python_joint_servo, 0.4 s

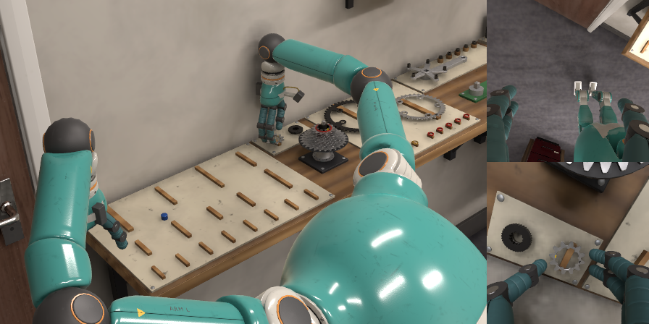R joints 88 91 -58 58 97 -92 -105, 527 -594 880, 1 2 -100, -10 100 2, 54, tips 0 -36 145, 12 35 147, -12 35 146. L joints 159 88 -95 110 -53 105 -33, 399 252 1105, 0 0 -100, 0 -100 0, 126, tips 0 75 145, 12 -74 147, -12 -74 147. Torso joints 373. Base. Camera -331 964 1913, 44 -72 -53, -87 -50 -5
right.servo_j([1.529, 1.582, -1.006, 1.021, 1.695, -1.606, -1.827])
right.gripper.move(0.054)
right.move_thumb(0.000, -0.036, 0.145)
right.move_index(0.012, 0.035, 0.147)
right.move_middle(-0.012, 0.035, 0.146)
left.servo_j([2.767, 1.537, -1.650, 1.925, -0.933, 1.830, -0.578])
left.gripper.move(0.126)
left.move_thumb(0.000, 0.075, 0.145)
left.move_index(0.012, -0.074, 0.147)
left.move_middle(-0.012, -0.074, 0.147)
torso.move(0.373)
base.move(0.000, 0.000, 0.000)

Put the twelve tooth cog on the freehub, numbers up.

right.servo_j([1.492, 1.572, -1.007, 1.021, 1.701, -1.566, -1.836])
right.gripper.move(0.055)
right.move_index(0.012, 0.036, 0.147)
